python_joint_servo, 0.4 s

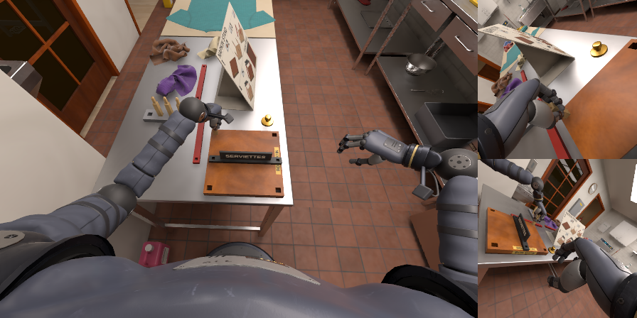R joints -7 36 18 110 88 -72 -55, 447 -299 173, 26 33 -91, 54 73 42, 34, tips 15 22 125, 24 71 126, 6 72 125, -10 40 66, -21 39 60. L joints 28 19 -32 90 17 -68 21, 603 137 76, 3 0 -100, -98 18 -2, 1, tips 14 -37 123, 22 -45 121, 0 -61 125, -10 -43 56, -22 -42 51. Torso joints 801. Base. Head 5 60. Camera 114 5 676, 50 4 -87, 9 -100 0
right.servo_j([-0.119, 0.626, 0.313, 1.915, 1.544, -1.249, -0.957])
right.gripper.move(0.034)
right.move_thumb(0.015, 0.022, 0.125)
right.move_index(0.024, 0.071, 0.126)
right.move_middle(0.006, 0.072, 0.125)
right.move_ring(-0.010, 0.040, 0.066)
right.move_little(-0.021, 0.039, 0.060)
left.servo_j([0.488, 0.328, -0.561, 1.562, 0.291, -1.184, 0.375])
left.gripper.move(0.001)
left.move_thumb(0.014, -0.037, 0.123)
left.move_index(0.022, -0.045, 0.121)
left.move_middle(0.000, -0.061, 0.125)
left.move_ring(-0.010, -0.043, 0.056)
left.move_little(-0.022, -0.042, 0.051)
torso.move(0.801)
base.move(0.000, 0.000, 0.000)
head.move(0.087, 1.047)

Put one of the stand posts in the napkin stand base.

right.servo_j([-0.111, 0.627, 0.305, 1.910, 1.540, -1.248, -0.954])
right.move_thumb(0.015, 0.022, 0.124)
right.move_index(0.024, 0.072, 0.125)
right.move_ring(-0.010, 0.040, 0.065)
left.servo_j([0.485, 0.324, -0.562, 1.532, 0.287, -1.161, 0.373])
left.gripper.move(0.000)
left.move_thumb(0.018, -0.064, 0.110)
left.move_index(0.020, -0.041, 0.118)
left.move_middle(0.005, -0.040, 0.114)
left.move_ring(-0.011, -0.043, 0.056)
head.move(0.088, 1.047)
